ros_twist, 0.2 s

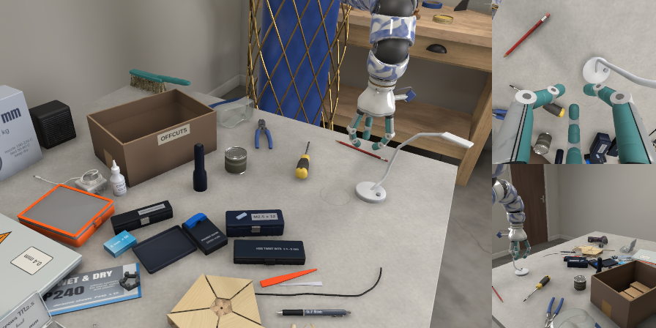R 665 -127 892, -5 3 -100, 87 -49 -5, 33, tips 0 -24 147, 22 13 147, -21 12 147. Camera 1386 -672 1389, -78 25 -57, 27 96 4

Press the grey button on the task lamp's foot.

twist: {linear: {x: 0.066, y: -0.101, z: -0.043}, angular: {x: 0.73, y: 0.05, z: -0.20}}
gripper: {position: 0.033}
thumb: {thumb_x: 0.000, thumb_y: 0.000, thumb_z: 0.000}
index: {index_x: 0.000, index_y: 0.000, index_z: 0.000}
middle: {middle_x: 0.000, middle_y: 0.000, middle_z: 0.000}
